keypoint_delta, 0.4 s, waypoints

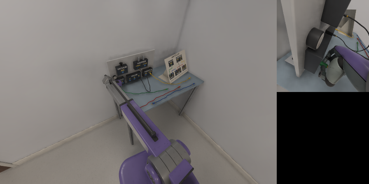R -228 731 804, -17 94 28, 86 0 51, 0, tips 15 37 104, 19 58 102, 7 32 69, -8 29 64, -17 31 56. Base. Camera 775, 0 72 70, 100 0 0

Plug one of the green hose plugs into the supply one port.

R498502500496501496504501500t500499500i500501500m500500500r500500500l501500500 B500500500
